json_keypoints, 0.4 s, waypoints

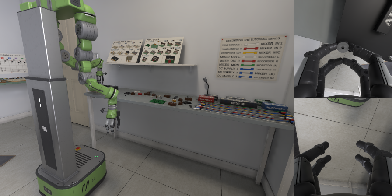R 36 -435 660, 0 0 -100, 98 22 0, 60, tips 18 -38 147, 18 38 147, -18 38 147, -18 -38 147. L 590 219 865, -2 7 -100, -97 -25 0, 19, tips 19 17 146, 18 -18 146, -18 -6 142, -18 5 142. Base. Camera -655 -1023 1107, 88 42 -24, 44 -90 2
{"right": {"points": [35.5, -434.9, 779.9, -3.3, -443.4, 659.8, 74.8, -426.2, 660.0], "thumb": [18.4, -38.1, 146.6], "index": [18.4, 37.9, 146.8], "middle": [-18.4, 37.9, 146.8], "ring": [-18.4, -37.9, 146.8]}, "left": {"points": [592.2, 210.8, 984.9, 571.3, 214.0, 865.2, 609.3, 223.8, 865.3], "thumb": [18.5, 17.0, 146.1], "index": [18.4, -18.2, 146.4], "middle": [-18.4, -6.0, 142.0], "ring": [-18.4, 5.5, 142.0]}, "base": [0.0, 0.0, 0.000]}

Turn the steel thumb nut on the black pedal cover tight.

{"right": {"points": [35.4, -434.8, 779.9, -3.3, -443.3, 659.8, 74.9, -426.0, 660.1], "thumb": [18.4, -38.6, 146.6], "index": [18.4, 38.2, 146.8], "middle": [-18.4, 38.2, 146.8], "ring": [-18.4, -38.2, 146.8]}, "left": {"points": [595.8, 212.0, 986.2, 583.9, 221.4, 866.5, 609.2, 219.1, 866.5], "thumb": [18.6, 12.4, 144.3], "index": [18.4, -10.3, 143.5], "middle": [-18.4, -11.2, 144.1], "ring": [-18.4, 11.2, 144.2]}, "base": [0.0, -0.1, 0.000]}
